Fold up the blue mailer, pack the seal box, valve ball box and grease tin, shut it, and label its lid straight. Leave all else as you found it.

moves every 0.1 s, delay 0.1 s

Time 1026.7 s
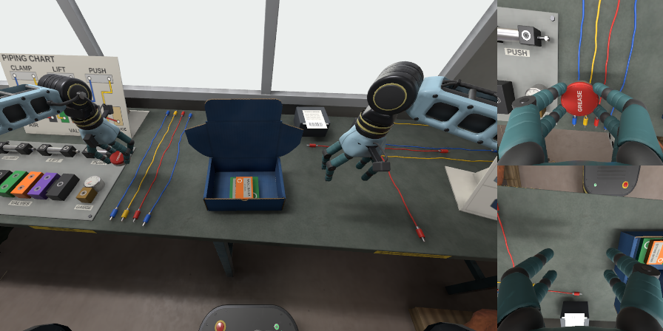C551 R558599328500600500400500499074t519455631i519545631m481545631r481456631e613546275 L399613355500600506600500501035t519525630i519474631m481472631r481527631e384543278 E500551

hold
hold
L521499493
L542498487e502493500
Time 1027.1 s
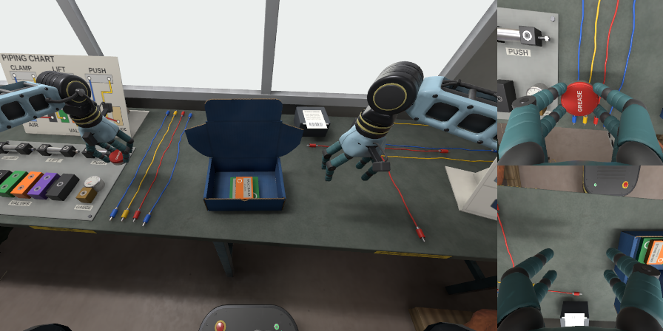C551 R558599328500600500400500499074t519455631i519545631m481545631r481456631e613546274 L399613355500600505600500501035t519525630i519474631m481472631r481527631e384542278 E500551

L557498482e504492503
L560498481e506492505
L560498481500500499500e509493509
L560499482501500499500e512492512
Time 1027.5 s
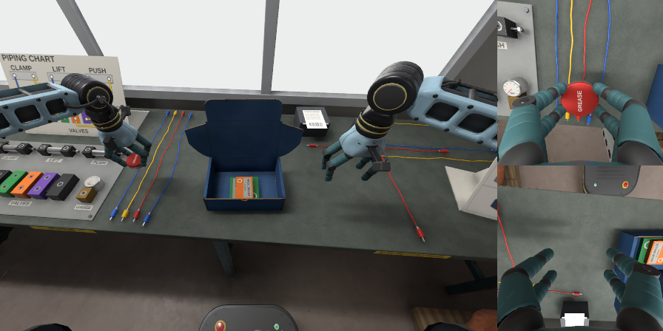C551 R558599328500600500400500499074t519455631i519545631m481545631r481456631e613546275 L416612350499600506600501501035t519525630i519474631m481472631r481527631e385540279 E500551

L560499482
L560498481
L560498481
L560499481
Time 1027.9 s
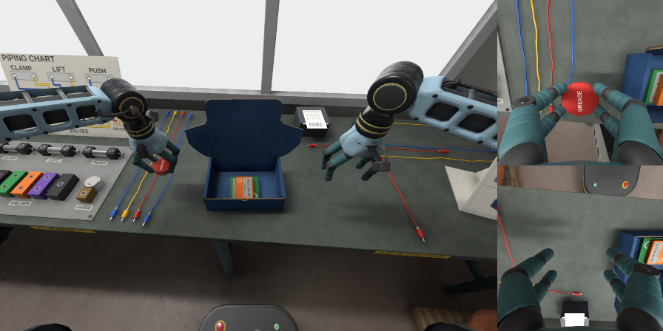C551 R558599328500600500400500499074t519455631i519545631m481545631r481456631e613546275 L438612344499600507600501501035t519525630i519474631m481472631r481527631e390537283 E500551

L560499481500500499500
L559498482501500499500e532493522
L559499485e537491522
L559499491e542495523
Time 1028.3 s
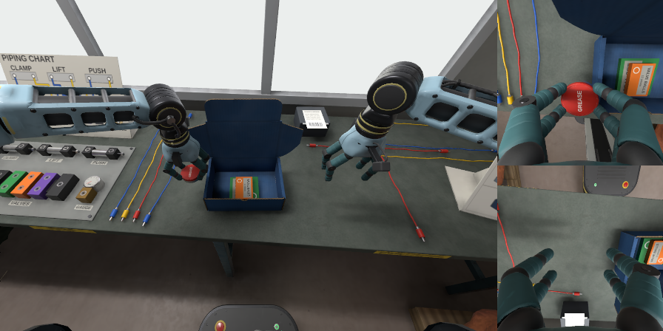C551 R558599328500600500400500499074t519455631i519545631m481545631r481456631e613546274 L460612337499600507600501501035t519525630i519474631m481472631r481527631e400535291 E500551

L559500499e546500523
L558502506501500499500
L553508510
L545516511
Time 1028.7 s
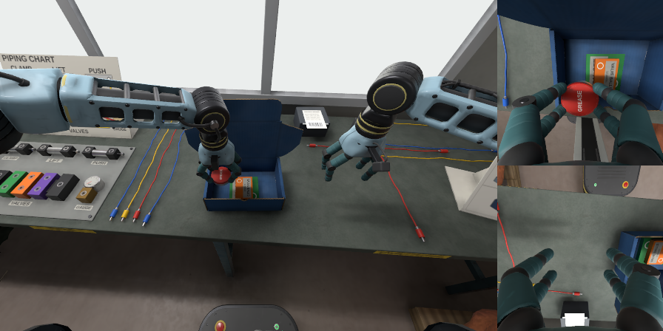C551 R558599328500600500400500499074t519455631i519545631m481545631r481456631e613546275 L479612336499600507600501501035t519525630i519474631m481472631r481527631e416534299 E500551

L529529509
L513540506
L502541503
L499534501
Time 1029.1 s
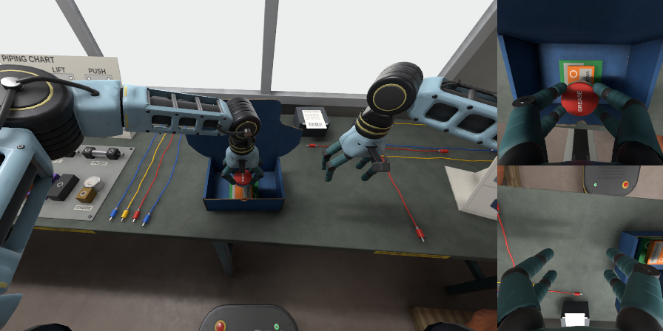C551 R558599328500600500400500499074t519455631i519545631m481545631r481456631e612546274 L494622339499600508600501501035t519525630i519474631m481472631r481527631e429540304 E500551

L498520500
Li501523492m501524492r501477492
Li501523492m501524492r501477492
Li501523492m501524492r501477492
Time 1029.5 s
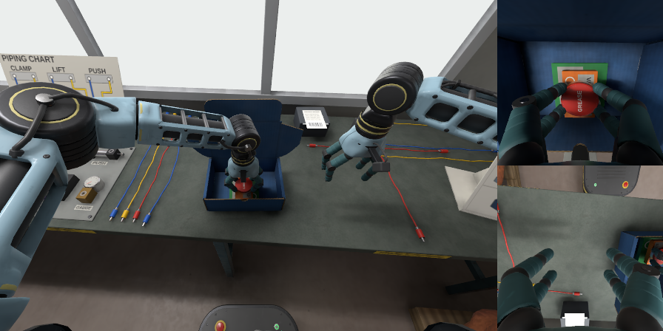C551 R558599328500600500400500499074t519455631i519545631m481545631r481456631e613546274 L494631340500600508600500501035t519525630i519474631m481472631r481527631e431545305 E500551

Li501523492m501524492r501477492
R498499500500499500500t500507500i500495500m500495500r500506500 Lt499490498i501517495m501518495r501482495
R496496502501493501500t500513500i500488500m500489500r500512500 Lt500497500i500506499m500506499r500494499
R494493505501485501500t500513500m500489500r500512500 L499497499t500501500i500499500m500499500r500501500
R493491508502481501500t500512500i500488500m500489500r500512500 L499478498t500503500i500497500m500497500r500503500
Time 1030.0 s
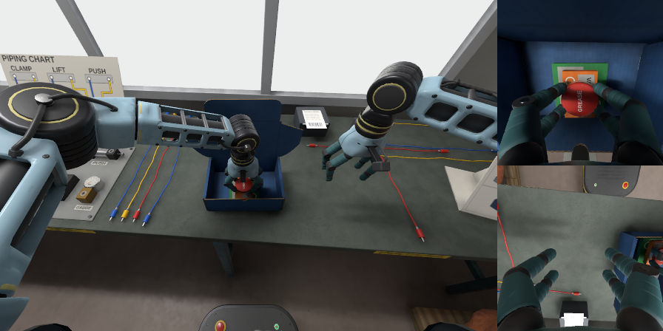C551 R558599328500600500400500496063t519461631i519541631m481541631r481460631e612546275 L494631340500600508600500501036t519526631i519474631m481472631r481528631e430545305 E500551

R492491509502479501500t500512500i500488500m500488500r500512500 L498458497501501500500t500504500i500495500m500495500r500504500
R492491508502479502500t500505500i500488500m500488500r500511500 L494450497502505499500t500511500i500489500m500490500r500510500
R492491508502479502500t500505500i500494500m500494500r500505500 L489456498502509499500
R492491508502479501500t500503500i500495500m500494500r500504500 L483468500503515498500i500494500m500495500r500506500e477483491
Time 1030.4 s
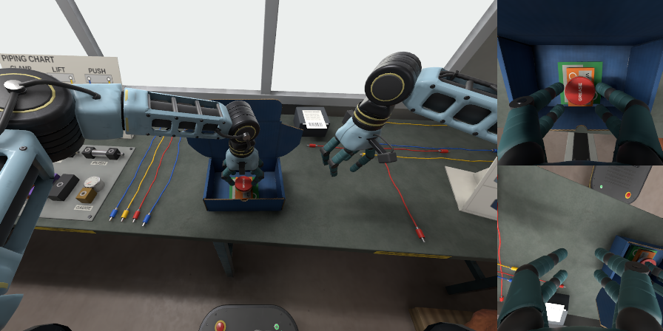C551 R555596331498600501404498471035t519476631i519527631m481527632r481474631e611545277 L493619339501600510600500499047t519531631i519468631m481467631r481533631e427539303 E500551

R492491509502479501500t500508498i500489497m500489497r500511497 L478477502504518498500m500499500r500502500
R492491509502479501500t500501500i500498499m500498499r500502499 L475482503505520497500
R492491508502479502500m500500499r500499500 L475483503505521497500
R492491508502479502500i500503501m500503501r500497501 L475484503505522497500
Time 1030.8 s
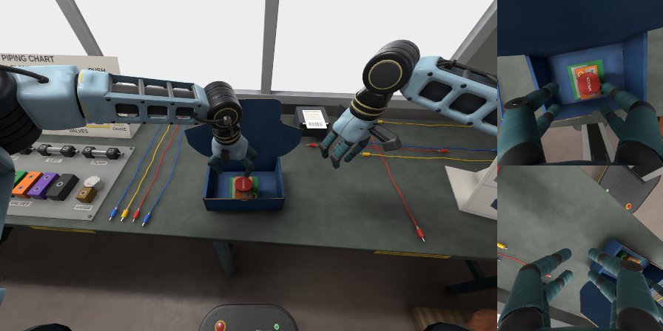C551 R553593335495600502416497447022t519481630i519518630m481519630r481482630e609545279 L487609340506599514598497478059t519538631i519462631m481462631r481538631e417534299 E500551

R492491508502479501500i500502501r500498501 L476484503505521498500
R492491508502479501500e492495508 L476484503505521498500
R492491508502479501500 L475484503505521497500
R492491508501479502500 L475484503505521497500
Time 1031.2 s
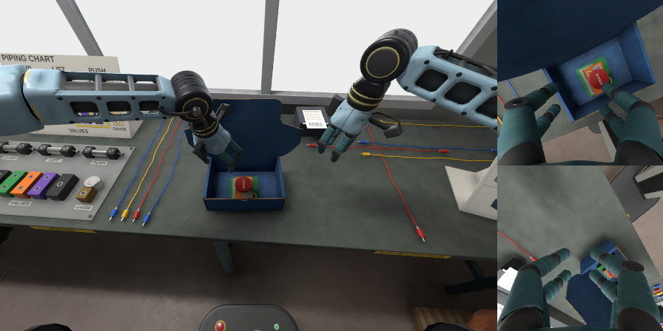C551 R550590338493600503431497428027t519478631i519522631m481522631r481478631e607544282 L479604342513598518589496455059t519538631i519462631m481462631r481538631e406533294 E500551

R492491509502479502500 L475484502505521497500
R493491509502479501500 L475485503505521497500
R493492508502479501500 L476485503505521497500
R493492508502479501500 L476484503505521497500
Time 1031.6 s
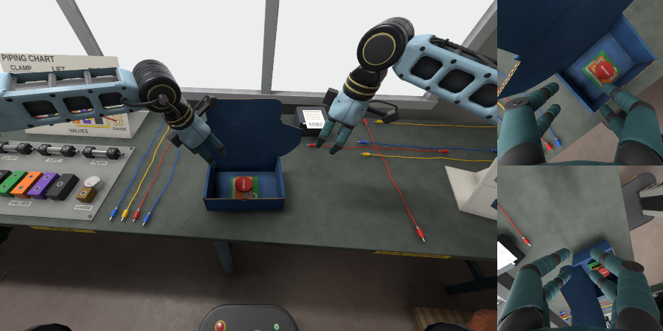C551 R547587342490599502453497412028t519478631i519522631m481522631r481478631e604543285 L471598343522596520574497433059t519538631i519462631m481462631r481538631e395535288 E500551

R493491508502479502500 L476484503505521498500
R493491509502479502500 L476484503505521498500
R492492510502480502500 L476485503505521497500
R489495515501483501500e483495512 L476484504505521497500
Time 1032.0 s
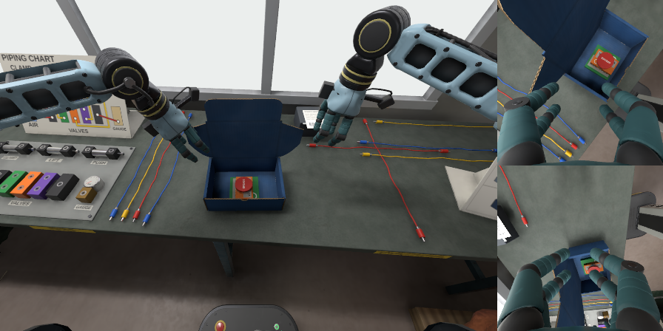C551 R545584345488599501478498402028t519478631i519522631m481522631r481478631e601543288 L462592345531593519553499415059t519538631i519462631m481462631r481538631e388538282 E500551

R485499523501487501500 L476484504505521497500e491503490
R479505534501492500500 L476484504506521497500e493500491
R477509540501496500500 L477485504505521497500e495502494
R482508529 L484489510505518498500
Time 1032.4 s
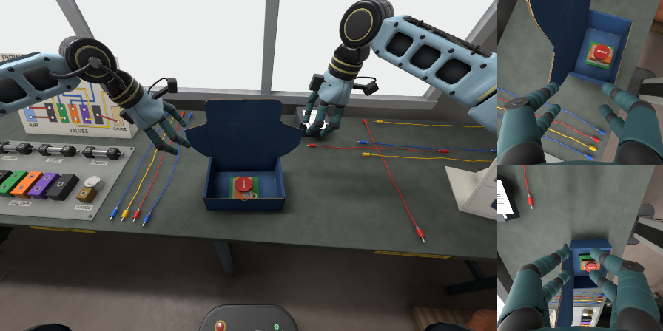C551 R540583354486599499500499400028t519478631i519522631m481522631r481478631e592541294 L452586347540590515526505403060t519538631i519462631m481462631r481538631e384540277 E500551

R491504514 L493494519504515498500
L508502532502509499500
L519506540501504500500
L518507530
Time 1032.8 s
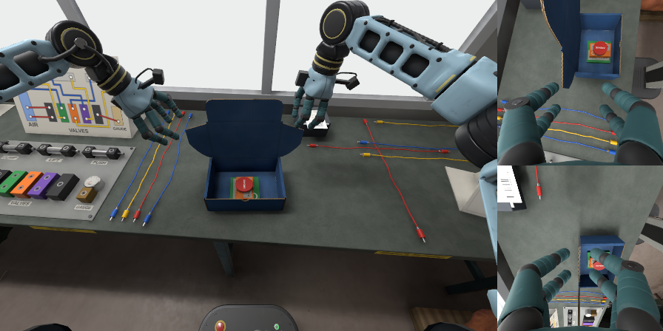C551 R535585362486599499501499400028t519478631i519522631m481522631r481478631e584542298 L449583353545588511506509401060t519538631i519462631m481462631r481538631e387540280 E500551

L510505515
hold
hold
L500499498501500500500
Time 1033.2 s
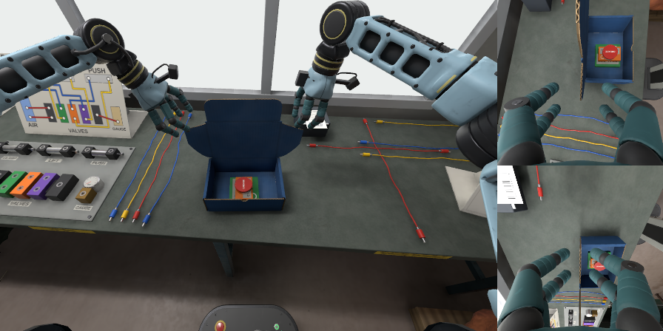C551 R535585362486599499501499400028t519478631i519522631m481522631r481478631e584542298 L453586361545589510505509400060t519538631i519462631m481462631r481538631e393541287 E500551

R501500499
hold
hold
hold
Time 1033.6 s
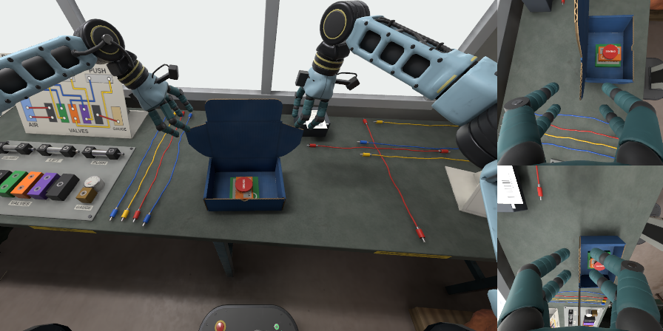C551 R535585362486599499501499400028t519478631i519522631m481522631r481478631e584542298 L453585361545589511505509401060t519538631i519462631m481462631r481538631e393541287 E500551

R500499498
R499499498
hold
hold
hold
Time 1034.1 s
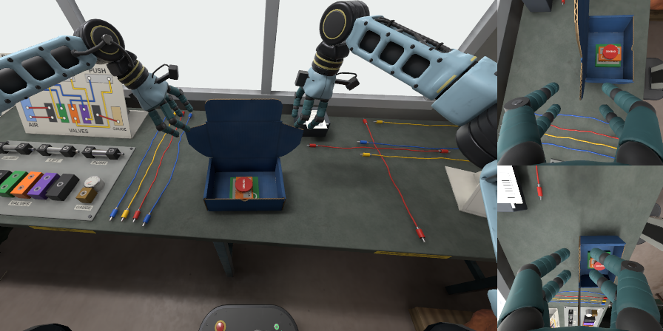C551 R535585362486599499500499400028t519478631i519522631m481522631r481478631e584542298 L453585361545589511505509401060t519538631i519462631m481462631r481538631e393541287 E500551

R496511499 L506511499t499494500i500506500m500506500r500494500
R492524499501501500500 L511523500t499488500i500512500m500512500r500488500
R489532498 L515532501500501500500t500488500i500512500m500512500r500488500
R490532498 L515531502t500489500i500511500m500512500r500488500e509509509
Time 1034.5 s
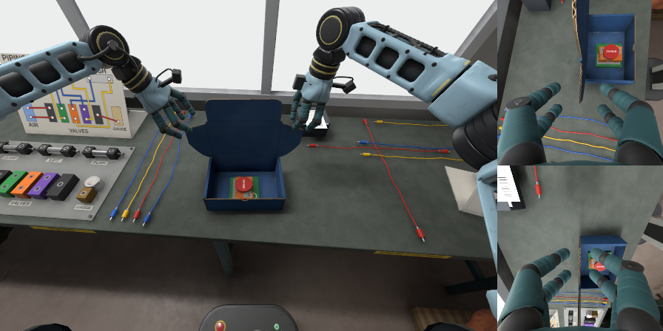C551 R533589362486599500500500400028t519478631i519522631m481522631r481478631e584544299 L455589362545589511505509401050t518533631i519467631m481466631r481534631e394542288 E500551

R493521498 L510521500t500493498i500512497m500512497r500488497
L505510499t500497501i500505500m500504500r500496500
Lt500492498i500514496m500513496r500487496
L500499498t500482494i500526489m500526489r500474489
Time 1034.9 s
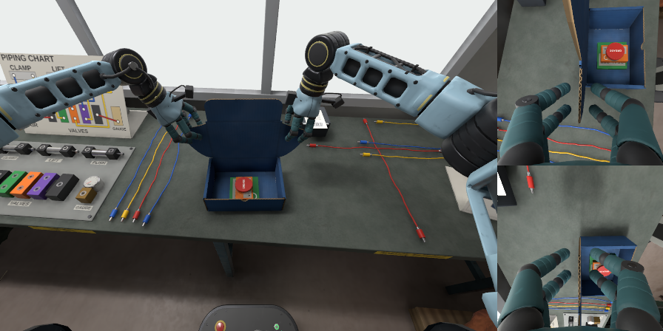C551 R530597361486599500500500400028t519478631i519522631m481522631r481478631e583547299 L459598362545589510504509401026t518522630i519480630m481479630r481521630e396544289 E500551

R501500499 Lt500501501i500497501m500498501r500502501
hold
Li500482505m500484505r500516505
Lt500504501i500492502m500492502r500508502
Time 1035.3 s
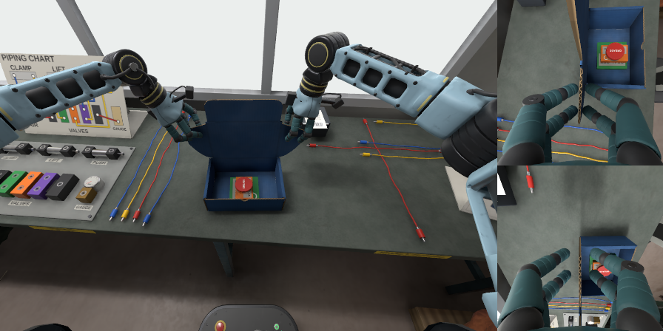C551 R531598361486599500500500400028t519478631i519522631m481522631r481478631e583547299 L459598362545589510504509401016t519518630i519486629m481485629r481515629e396545290 E500551

Lm500497501r500503501
R500500499
Lr500499500
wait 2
Rt500505500i500495500m500495500r500505500 Lt500494500i500505500m500506500r500494500
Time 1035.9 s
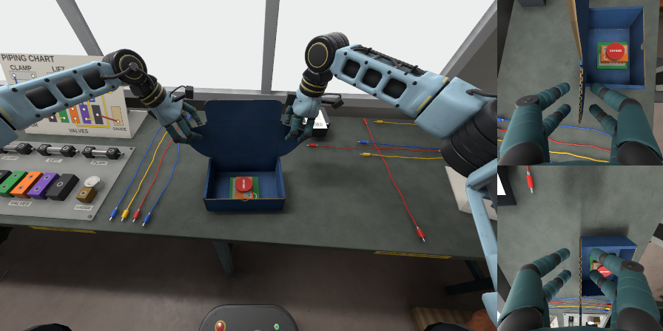C551 R531598362486599500500500400028t519478631i519522631m481522631r481478631e583547299 L459598362545589510504509401028t519522631i519478631m481478631r481522631e396545290 E500551

hold
R501499499t500505500i500495500m500495500r500505500 Lt500494500i500505500m500506500r500495500
Rt500505500i500495500m500495500r500505500 Lt500494500i500505500m500506500r500494500
Rt500505500i500495500m500495500r500505500 Lt500494500i500505500m500506500r500495500
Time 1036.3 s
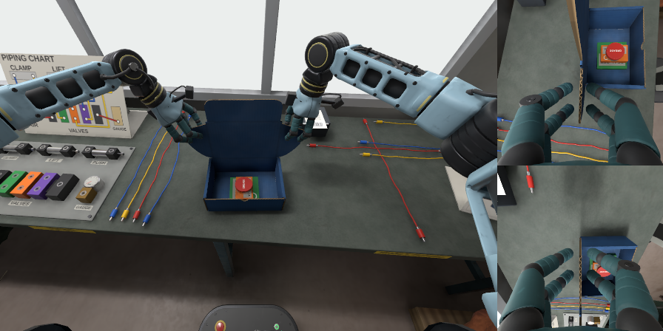C551 R531598362486599500500500400018t519483631i519517631m481517631r481483631e583547299 L459598362545589510504509401017t518515631i519483631m481484631r481516631e396545290 E500551

Rt500505500i500495500m500495500r500505500 Lt500494500i500505500m500506500r500495500
Rt500505500i500495500m500495500r500505500 Lt500494500i500505500m500506500r500494500
Rt500505500i500495500m500495500r500505500 Lt500494500i500505500m500506500r500495500
Rt500505500i500495500m500495500r500505500 Lt500495500i500505500m500506500r500494500
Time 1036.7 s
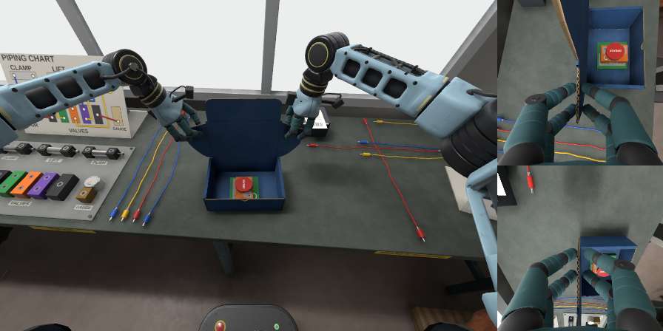C551 R531598362486599500500500400006t519490631i519511631m481511631r481489631e583547299 L459598362545589510504509401004t518508632i519488631m481490631r481510631e396545290 E500551

Rt500505500i500495500m500495500r500505500 Lt500500499i500505500m500501499r500495500
Rt500501500i500495500m500495500r500505500 Lt500497499i500501500m500503499r500498500
Rt500510495i500483492m500485492r500516492 Lt500486493i500517491m500520490r500482490
Rt500521487i500469478m500470479r500531479 Lt500475485i500531478m500535476r500468477
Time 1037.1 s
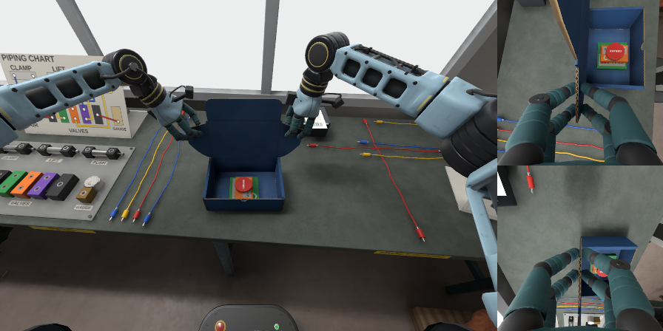C551 R531598362486599500500500400000t519492632i519508632m481508632r481492632e583547299 L459598362545589510504509401000t518507632i519491632m481491632r481508632e396545290 E500551

Rt500529479i500460465m500461466r500540465 Lt500470478i500540466m500542464r500460465
R500499498500502500500t500527481i500461467m500462468r500539467 L500499498501499500500t500471480i500539468r500461467
R500499495500508500500 L501499496501492500500t500472481m500541465
R500499493500515500500 L501499493500485500500
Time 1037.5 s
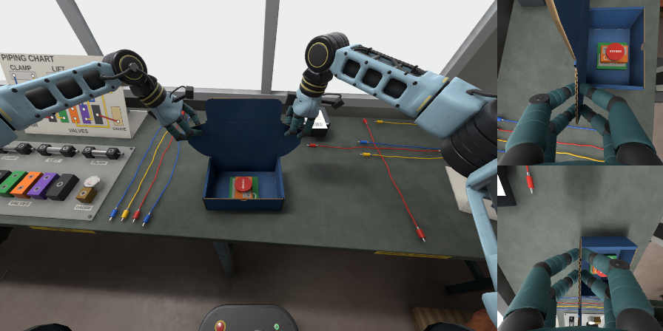C551 R531598362486599500499500400000t519494630i519506631m481506630r481494631e583547299 L459598362545589510504509401000t519504630i519492631m481493631r481505630e395544289 E500551

R500499492500520500500 L502499491500480499500
R499499491500522500500 L502499490500479499500
R499499492500522500500 L503499490500478500500
R498499492500522500500e505496497 L503499491500478500500
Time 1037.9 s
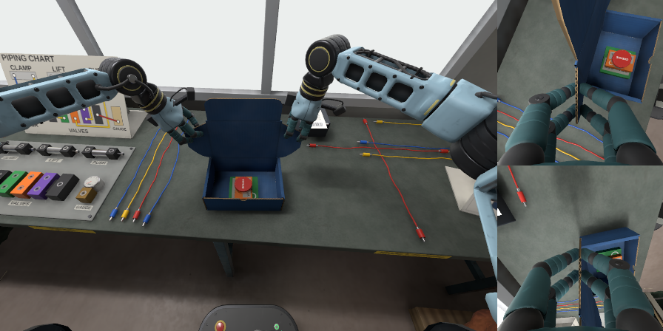C551 R530598359487599504474500403000t519494630i519506631m481506630r481494631e586547298 L459598360541588522529510405000t519504630i519492631m481493631r481505630e392543286 E500551

R498499492500522501500 L504499492500478500500
R497499492500522501500 L504499492500478499500
R497499493500522500500 L505499492500478499500e501490498
R497499493500522500500 L505499492500478499500
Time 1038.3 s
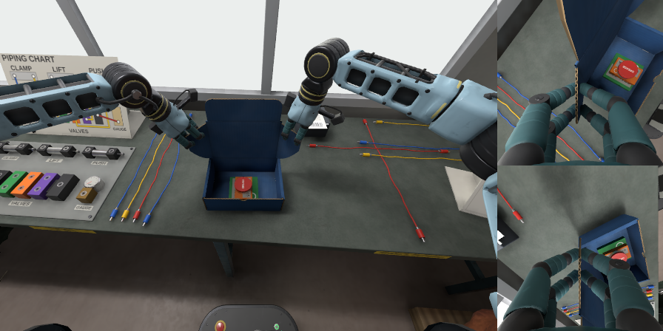C551 R529598357488599507451500413000t519494630i519506631m481506630r481494631e588547297 L460598357535589531551510415000t519504630i519492630m481493631r481505630e390540284 E500551

R496499493500522500500 L505499492500478500500
R496499493500522501500 L506499493500477500500
R495499494500522501500e498497501 L506499493500477500500
R495499494500523501500e496495502 L507499494500477499500
